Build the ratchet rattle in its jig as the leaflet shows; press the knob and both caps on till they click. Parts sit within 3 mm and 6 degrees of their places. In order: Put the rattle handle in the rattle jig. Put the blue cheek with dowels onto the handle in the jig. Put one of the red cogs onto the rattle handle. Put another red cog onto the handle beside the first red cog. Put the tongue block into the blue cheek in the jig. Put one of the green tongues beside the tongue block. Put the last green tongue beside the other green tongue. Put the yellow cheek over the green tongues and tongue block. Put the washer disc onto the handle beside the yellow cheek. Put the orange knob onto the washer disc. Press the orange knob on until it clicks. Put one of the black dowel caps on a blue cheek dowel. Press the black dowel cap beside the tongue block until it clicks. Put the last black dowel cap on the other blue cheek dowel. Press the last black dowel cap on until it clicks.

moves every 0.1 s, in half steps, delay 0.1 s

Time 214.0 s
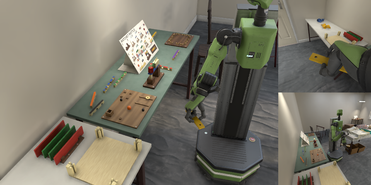C537 R569736488515591460407500464015t517526607i517567608m506544564r490541558e586747568

R499502502 B500500534
B500500520
R499502502 B498500507
R499502501 B491500500
B478500499
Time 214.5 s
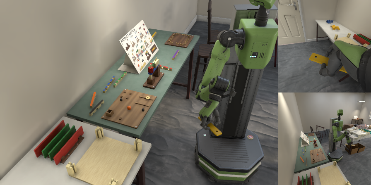C537 R583736478519591462411500454015t517526607i517567608m506544564r490541558e591747559

B465500500
B453500500
B445500500
R500500503 B439500500
B438500500
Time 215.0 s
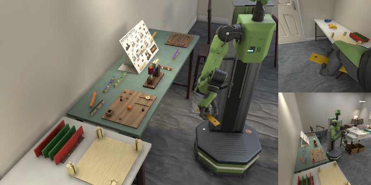C537 R585736498519591462411500455015t517526607i517567608m506544564r490541558e593747579

B440500501
B445500501
B453500501
B465500500
B478500500
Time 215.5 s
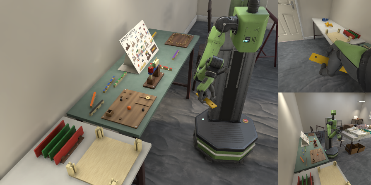C537 R589736529519591462411500454015t517526607i517567608m506544564r490541558e596747609

B491500499
B499500494
B501500485
B501500474
R499500504 B500500463
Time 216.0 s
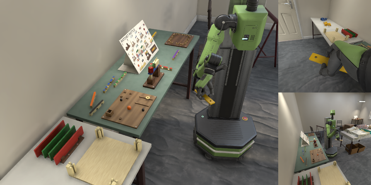C537 R587736535518591462410500456015t517526607i517567608m506544564r490541558e596747616

R499500504500502500500 B500500454
B500500446
B500500439
R500502500 B500500433
Rt498502499i501495498m500501500r500501499 B500500428
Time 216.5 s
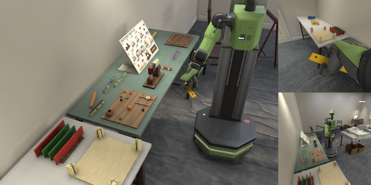C537 R565736553511591459404500473015t517526607i517567608m506544564r490541558e588747631

B500500423
R500502500 B500500420
B500500419
B500500419
B500500421
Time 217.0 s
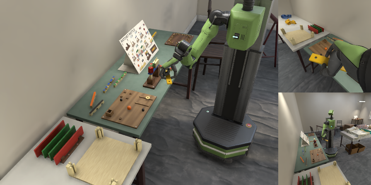C537 R537736588499591458400500502015t516526607i517567608m506545564r490542557e582747656

B500500423
B500500427
B500500432
B500500439
B500500446
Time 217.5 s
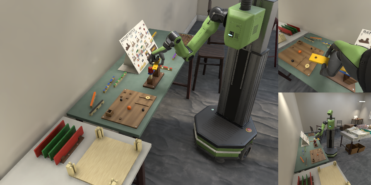C537 R521736629487591460404500529015t516526607i517567608m506545564r490542557e583747682

B500500455
R500502498 B500500464
B500500474
B500500484
R502502498t501502499
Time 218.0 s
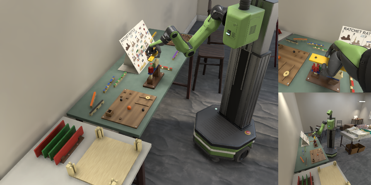C537 R518736653481591462410500544015t516526607i517567608m506545564r490542557e587747696

hold
R500502498
hold
R500502500500500500500
hold
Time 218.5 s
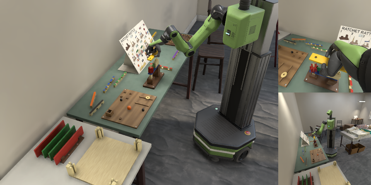C537 R517736655481591462411500545015t517526607i517567608m506545564r490542557e587747697

hold
R500510492502496500500
R501518485502492500500
R501526487
R501530496500498500500
R500526500
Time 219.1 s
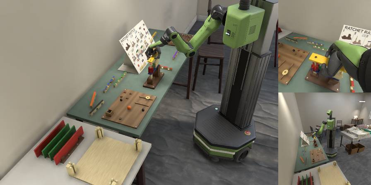C537 R518739653483591462409500541015t517526607i517567608m506545564r490542557e589748696

R500520500
hold
R502506498500500500500
hold
R500502500
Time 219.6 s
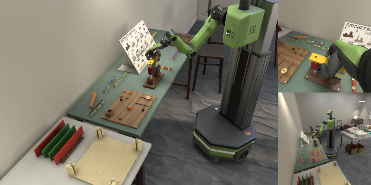C537 R518743653483591462409500541015t517526607i517567608m506545564r490542557e591749697

hold
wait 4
R500508500500502498500
R500514500499502496500
R500514500
R500510500
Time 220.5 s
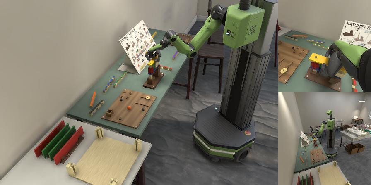C537 R518745653484591462409502542015t517526607i517567608m506545564r490542557e592750697

R500508500
R500506500
hold
hold
R502512500
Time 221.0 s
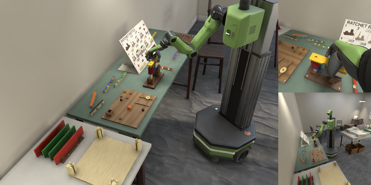C537 R518746653484591462409502542015t517526607i517567608m506545564r490542557e592750697

R502522500502498498500
R500524500
R500522500
R500516500
R500508498
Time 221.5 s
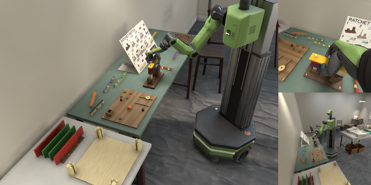C537 R518751653486592462409503541015t517526607i517566608m506545564r490542557e594751698

hold
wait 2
Rt500501499i500498499
Rt499500500i500499500
Rt500498500i500502500
Rt500497500i500503500
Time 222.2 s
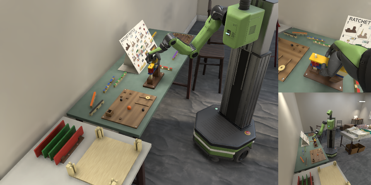C537 R518751653486591462409503541016t517525607i517567608m506545564r490542557e595751698

Rt500496500i500504500
Rt499495500i499506500m500499502r500499502
Rm500499505r500499505
Rm500499507r500499505
Rm500500506r500499506
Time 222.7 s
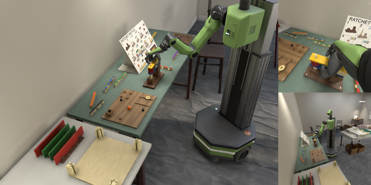C537 R518751653486591462409503541025t516519607i516574608m506544568r490541560e595751698

Rt500501500m500500505r500499505
R500490500
R502466502
R503446504502502502500
R503438504
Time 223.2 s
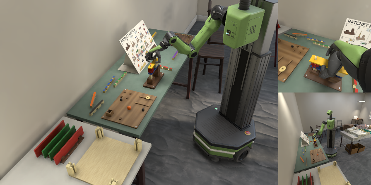C537 R518746653485592463409502542024t516520607i516574608m506544574r490540566e593750697

R500448502502502500500
R500474500
hold
hold
B500500501
B500500511
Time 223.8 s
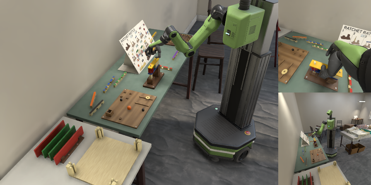C537 R518737654485592464410502543024t516520607i516574608m506544574r490540566e587747695

B500500527
B500500540
B500500541
R500502498 B500500529
hold
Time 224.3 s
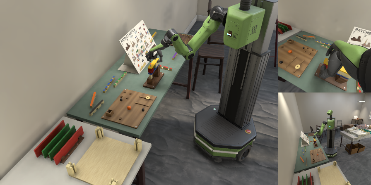C537 R520737638489592462406502533024t516520607i516574608m506544574r490540566e585747686

R500502504
hold
hold
hold
R489516485502494500500i500499500
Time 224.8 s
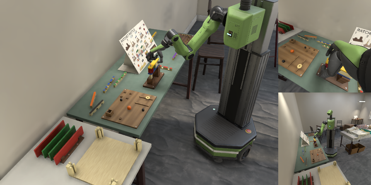C537 R520737635489592462405502532024t516520607i516574608m506544574r490540566e584747684

R475532468506486497500t500501499i500497499
R468548451508478495500t500499500i500499500
R465558439510474497500t500500499
R468566433510470497500
R472568432508470499500
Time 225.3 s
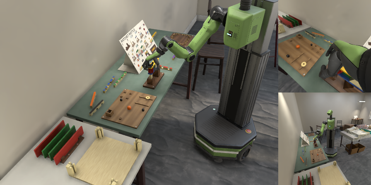C537 R514748624498594467401503515023t516520606i517573608m506544574r490540566e585746678

R480568433508472499500
R486566437506472499500
R493558444506476501500
R498550452504478502500
R500540460504482502500
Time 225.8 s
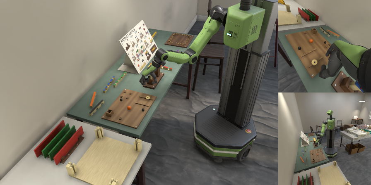C537 R510764609506596474400504492023t516520606i516573608m506544574r490540566e586744666

R503534468502486502500
R504524476502490502500
R505518484502492500500
R501510492
hold
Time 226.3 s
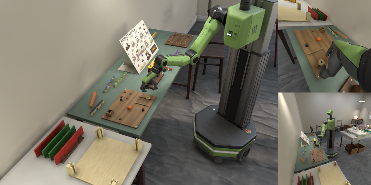C537 R511771602509597478402504480023t516520606i516573608m506544574r490540566e587743661

hold
R488516497
R477530494
R481536494
R492536495
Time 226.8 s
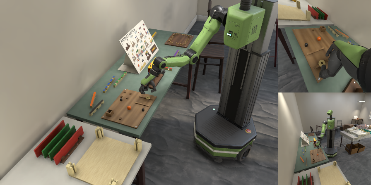C537 R508776600509597478402504480023t516520606i516573608m506544574r490540566e586742660

R500538496
R502538498
R502534498498500500500
R500526498
R500514498
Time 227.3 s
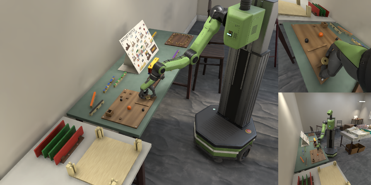C537 R507785599509597478402504479023t516520606i516573608m506544574r490540566e586742660

hold
hold
Rt501503501i501496500
Ri501495500
Rt501504500i501495500
Rt500504500i500495500
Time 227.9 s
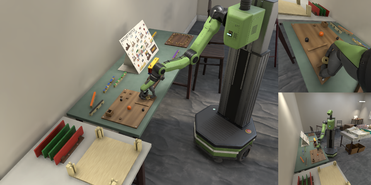C537 R507785599509597477402504479020t517522607i517570608m506544574r490540566e586742660

Rt500503500i500495500
Rt500502500i500495500
Rt500499499i500499499
Rt500502499i500498498m500500498r500500498
Rt500501499m500500497r500500497
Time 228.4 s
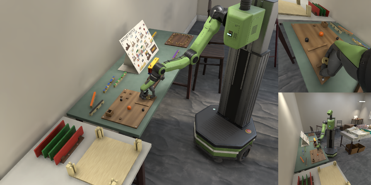C537 R507785599509597477402504479015t517524606i517565608m506544574r490540566e586742660

Rt500502500i500498500m500500497
Ri500498500m500500497r500500497
Rm500500497r500501498
Rt500502499i500497499r500501498
hold
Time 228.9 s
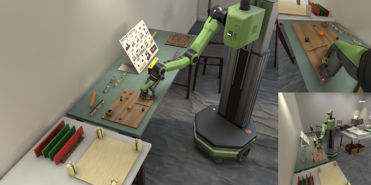C537 R507785599509597477402504479014t517526606i517565608m506544569r490540562e586742660

hold
R500504500
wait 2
R500488498
R500470500
R499448508500502500500
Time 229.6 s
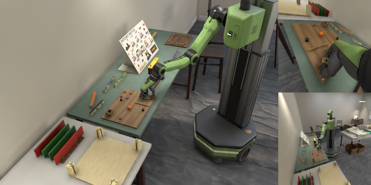C537 R507785599509597477402504479013t517527606i517565608m506544568r490541561e586742660

R496434522500506500500
R490430547500514500500t500501500i500497500
R486432569500522500500i500498500
R491434581500526500500t500504501i500496501m500500506r500499505
R499432584502526500500t501504501i501496501
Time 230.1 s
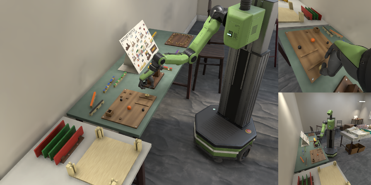C537 R506769606506597477401503487010t517528605i518562607m506544568r490541561e584742665

R507432584502526502500t501504501i501496501
R510440573500522502500t501504500i501495500
R508470541500512502500t500504500i500495500
R503492512500504500500t500504500i500495500
R500504500t500503500i500496500
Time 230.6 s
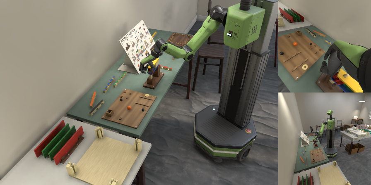C537 R506752627499597476400501509001t518534607i519555608m506544574r490540566e581743676

Rt500503499
R500502500t500493499i499513499
Rt499487501i498518499
hold
hold
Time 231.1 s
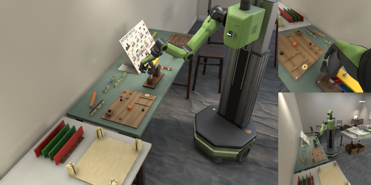C537 R506752627499597476400502510007t518531606i518562608m506544574r490540566e581743676

Rt500498499
hold
R500496500
R500488500
R500480500
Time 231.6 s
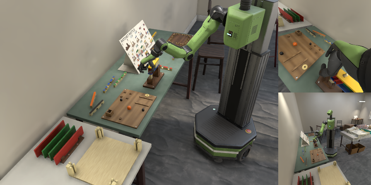C537 R506751627499597476400502510018t517524606i517570607m506544574r490540566e581743676

R500478500
R500484500
R502494500500500500500
hold
R500502500
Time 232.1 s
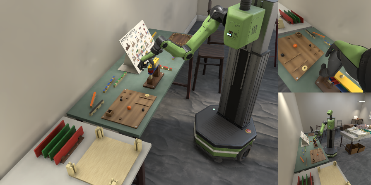C537 R507747627499597476400501510018t517524606i517570607m506544574r490540566e579742675

hold
B500500504
B500500517
B500500534
R502502496 B500500550
B500500561
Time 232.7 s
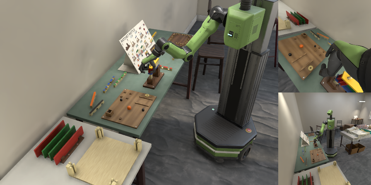C537 R509747616501597476400501503018t517524606i517570607m506544574r490540566e579742671

B500500566
R500500498 B500500566
B500500559
R500502500 B500500548
B500500532
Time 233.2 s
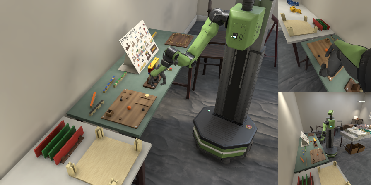C537 R525747579506597477402502480018t517524606i517570607m506544574r490540566e580741648

R500502502 B500500515
R499502504
hold
hold
hold
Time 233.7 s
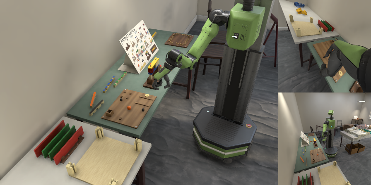C537 R529747574507597477403501476018t517524606i517570607m506544574r490540566e581742643

R491516512500506500500t499496500i499504500
R480532530500514500500
R471548546500520500500
R467556557500524500500i500501500
R465560565500526500500
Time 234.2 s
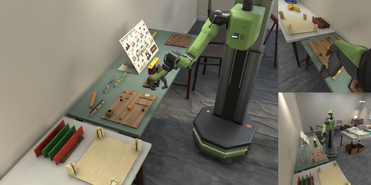C537 R524754581505597477401502487024t516520606i516574608m506544574r490540566e580743649

R464558567500526502500
R467554566500524502500
R469548562499522504500
R473540557499518504500
R478532552499516504500
